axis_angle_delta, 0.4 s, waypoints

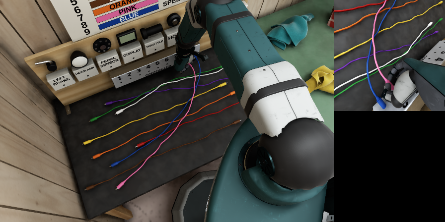R 399 -482 62, -20 -65 -73, 51 57 -65, 1, tips 18 34 107, 21 54 108, 6 46 62. Base. Camera 188 181 990, 21 -39 -90, -92 -39 -4

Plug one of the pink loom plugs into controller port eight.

position: 0.3 -0.3 0.2; rotation: 0.18 0.55 0.81 1.2; gripper: 0.0; thumb: 0.0 0.6 -0.4; index: 0.1 -1.1 -0.8; middle: 0.0 -0.1 0.0
base: 0.1 0.0 0.0
